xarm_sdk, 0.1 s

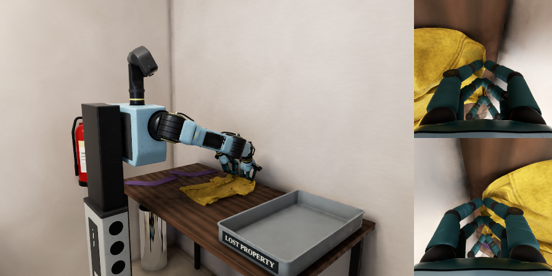R 677 -87 56, 46 26 -85, -88 0 -47, 0, tips 19 -7 132, 19 8 132, -19 6 131, -19 -5 132. L 674 33 54, 46 -26 -85, 88 0 47, 0, tips 18 9 132, 19 -7 132, -19 -8 131, -19 4 131. Base. Camera -483 -1103 562, 63 75 -18, 77 -64 0
right.set_servo_cartesian([677.4, -86.8, 55.7, -150.9, 13.2, -83.1])
right.set_gripper_position(0)
right.move_thumb(18.6, -7.4, 131.9)
right.move_index(18.6, 8.3, 132.2)
right.move_middle(-18.6, 5.7, 131.3)
right.move_ring(-18.6, -5.4, 131.6)
left.set_servo_cartesian([674.3, 32.6, 54.0, 151.0, 13.2, 83.1])
left.set_gripper_position(2)
left.move_thumb(18.3, 9.1, 131.6)
left.move_index(18.6, -7.4, 131.8)
left.move_middle(-18.6, -7.7, 130.8)
left.move_ring(-18.6, 3.5, 130.8)
base.move(0.0, 0.0, 0.0)

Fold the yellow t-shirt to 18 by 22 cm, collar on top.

right.set_servo_cartesian([649.2, -83.6, 84.6, -155.5, 14.1, -83.7])
right.move_thumb(18.6, 5.6, 125.9)
right.move_index(18.6, -11.6, 122.2)
right.move_middle(-18.6, -11.3, 122.3)
right.move_ring(-18.6, 11.6, 122.6)
left.set_servo_cartesian([646.1, 35.5, 82.8, 155.7, 14.0, 83.7])
left.set_gripper_position(0)
left.move_thumb(18.3, -3.9, 125.6)
left.move_index(18.6, 11.6, 121.8)
left.move_middle(-18.6, 7.3, 122.7)
left.move_ring(-18.6, -12.5, 121.8)
base.move(0.0, -0.1, 0.0)
